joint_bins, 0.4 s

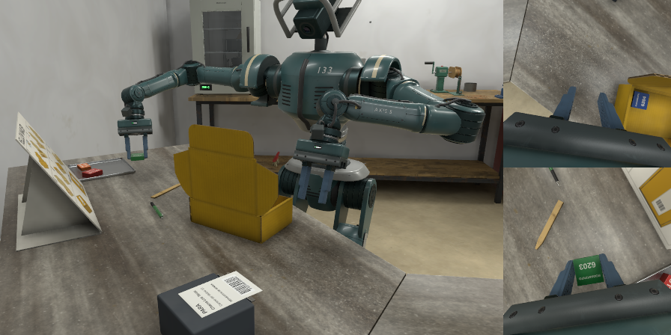R joints 47 95 -57 96 109 -65 -50, 400 -489 96, 26 28 -93, 73 -68 0, 43. L joints 74 52 -72 112 65 -86 56, 506 221 131, 38 -1 -92, 0 -100 0, 40. Torso joints 452. Base. Camera 1287 605 466, -78 -55 -30, -57 82 -1

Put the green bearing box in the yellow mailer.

129 109 141 183 68 133 255 63 128 128 128 128 128 128 128 93 128 128 128 128
